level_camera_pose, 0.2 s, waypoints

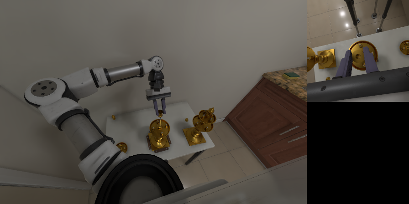R 36 410 302, 14 82 -55, -97 1 -24, 25. Base. Head -14 48. Camera 749, 0 74 67, 100 0 0
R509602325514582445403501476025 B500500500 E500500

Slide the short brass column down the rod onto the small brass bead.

R510604323514582445403501476013
